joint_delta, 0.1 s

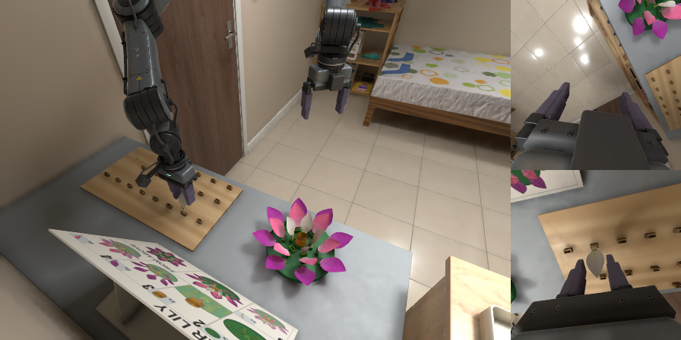R joints 56 39 -77 46 -65 -11 -44, 531 -424 876, -1 0 -100, -71 -71 1, 39. L joints 24 -13 -25 88 -3 -115 30, 501 -4 1070, 0 0 -100, 0 -100 0, 94. Torso joints 596. Base. Camera 1059 -342 1421, -72 18 -67, 26 97 -2

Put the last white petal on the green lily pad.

R499503500505502498501500 B500500500
